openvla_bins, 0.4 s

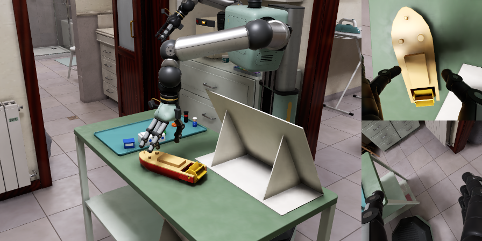R -110 -467 2095, -64 77 5, -14 -18 97, 126, tips 0 -75 145, 23 74 147, 0 74 147, -23 74 147. L -45 74 1291, -5 93 35, 73 -21 65, 68, tips 0 43 145, 23 -95 136, 0 -42 146, -23 -94 136. Base. Camera 654, 1 -93 -37

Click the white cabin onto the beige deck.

128 128 128 128 128 128 255 128 128 128 128 128 128 128 128 128 128 128 128 113 101 164 111 210 172 174 128 131 128 128 125 126 128 125 128 128 125 126 128 128 128
